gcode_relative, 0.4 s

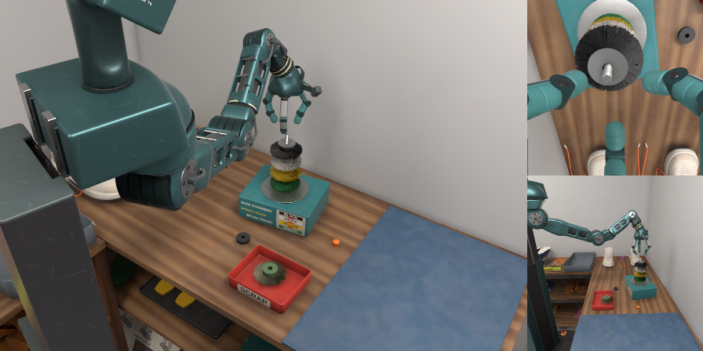R 595 312 1096, 1 0 -100, -97 24 -1, 52, tips 0 -34 152, 29 17 153, -30 17 153. Base. Camera -193 -639 1839, 48 64 -60, 80 -60 0

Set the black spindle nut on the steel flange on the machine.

G91 G1 X-71.9 Y-15.2 Z-14.1 A0.2 B-0.1 C1.9 S51.6
